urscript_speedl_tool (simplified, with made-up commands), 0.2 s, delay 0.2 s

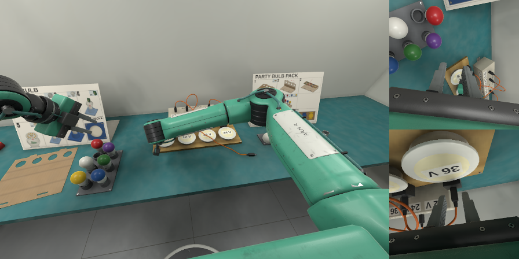R -150 471 522, -7 62 79, -100 0 -8, 28. L -364 321 365, 16 84 52, 31 -54 78, 28. Base. Camera 539, 0 68 73, 100 0 0

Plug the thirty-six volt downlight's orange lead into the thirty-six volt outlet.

right: speedl(in_tool([-0.030, -0.101, -0.142, -0.05, 0.06, 0.34]), a=5)
right: rq_move(190)
left: speedl(in_tool([-0.109, 0.050, 0.015, 0.08, -0.13, -0.13]), a=5)
left: rq_move(190)
set_base([0.000, 0.000, 0.00])
